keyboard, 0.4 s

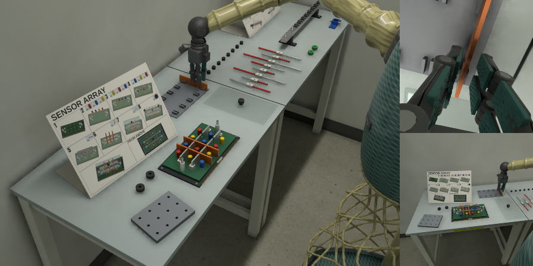R 5 1000 1581, 0 100 -1, 54 1 84, 21. Camera 1058, 1 64 77, 100 -1 0

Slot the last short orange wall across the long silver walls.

> f10
